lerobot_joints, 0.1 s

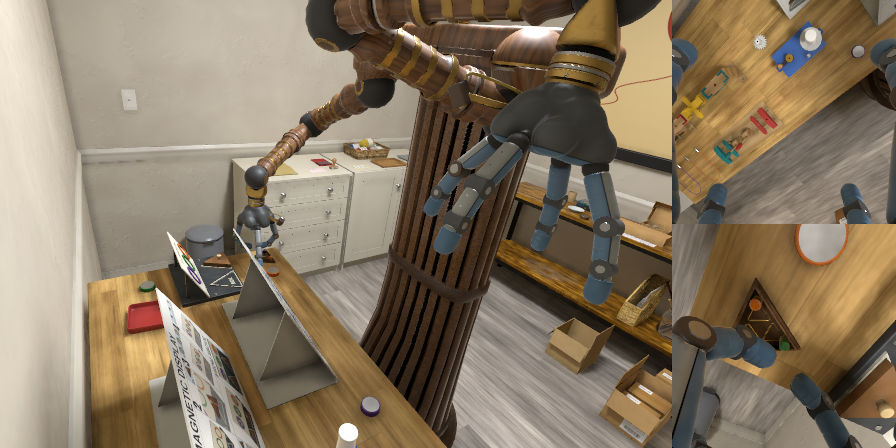R joints 98 67 -126 121 50 -75 54, 395 -443 57, 0 0 -100, 95 -31 0, 26, tips 0 -23 163, 146 0 157, 0 23 163, -143 0 160. L joints -25 108 73 124 -102 -96 -12, 490 505 582, 21 -1 -98, 0 -100 1, 195, tips 0 110 179, 110 0 179, 0 -110 179, -110 0 179. Torso joints 515. Base. Camera 898 710 772, -54 -72 -43, -82 56 10
{"right_j1.pos": 98.4, "right_j2.pos": 66.8, "right_j3.pos": -125.8, "right_j4.pos": 121.0, "right_j5.pos": 50.2, "right_j6.pos": -75.1, "right_j7.pos": 53.9, "right_grip.pos": 13, "right_thumb_x.pos": 0.0, "right_thumb_y.pos": -23.2, "right_thumb_z.pos": 162.9, "right_index_x.pos": 146.3, "right_index_y.pos": 0.0, "right_index_z.pos": 157.2, "right_middle_x.pos": 0.0, "right_middle_y.pos": 22.8, "right_middle_z.pos": 162.8, "right_ring_x.pos": -143.2, "right_ring_y.pos": 0.1, "right_ring_z.pos": 160.2, "left_j1.pos": -24.8, "left_j2.pos": 108.0, "left_j3.pos": 73.4, "left_j4.pos": 124.4, "left_j5.pos": -102.1, "left_j6.pos": -96.1, "left_j7.pos": -12.1, "left_grip.pos": 100, "left_thumb_x.pos": 0.0, "left_thumb_y.pos": 109.8, "left_thumb_z.pos": 178.8, "left_index_x.pos": 109.9, "left_index_y.pos": 0.0, "left_index_z.pos": 178.8, "left_middle_x.pos": 0.0, "left_middle_y.pos": -109.9, "left_middle_z.pos": 178.8, "left_ring_x.pos": -109.8, "left_ring_y.pos": 0.0, "left_ring_z.pos": 178.8, "t1.pos": 514.8, "forward.pos": 0.0, "left.pos": 0.0, "turn_left.pos": 0.0}

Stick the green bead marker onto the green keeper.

{"right_j1.pos": 98.3, "right_j2.pos": 66.1, "right_j3.pos": -126.5, "right_j4.pos": 119.9, "right_j5.pos": 49.5, "right_j6.pos": -74.4, "right_j7.pos": 53.6, "right_grip.pos": 12, "right_thumb_x.pos": 0.0, "right_thumb_y.pos": -21.2, "right_thumb_z.pos": 162.9, "right_index_x.pos": 146.0, "right_index_y.pos": 0.0, "right_index_z.pos": 156.6, "right_middle_x.pos": 0.0, "right_middle_y.pos": 20.8, "right_middle_z.pos": 162.8, "right_ring_x.pos": -147.0, "right_ring_y.pos": 0.1, "right_ring_z.pos": 156.5, "left_j1.pos": -24.8, "left_j2.pos": 108.0, "left_j3.pos": 73.4, "left_j4.pos": 124.4, "left_j5.pos": -102.1, "left_j6.pos": -96.1, "left_j7.pos": -12.1, "left_grip.pos": 100, "left_thumb_x.pos": 0.0, "left_thumb_y.pos": 109.8, "left_thumb_z.pos": 178.8, "left_index_x.pos": 109.9, "left_index_y.pos": 0.0, "left_index_z.pos": 178.8, "left_middle_x.pos": 0.0, "left_middle_y.pos": -109.9, "left_middle_z.pos": 178.8, "left_ring_x.pos": -109.9, "left_ring_y.pos": 0.0, "left_ring_z.pos": 178.8, "t1.pos": 514.6, "forward.pos": 0.2, "left.pos": 0.0, "turn_left.pos": 0.0}
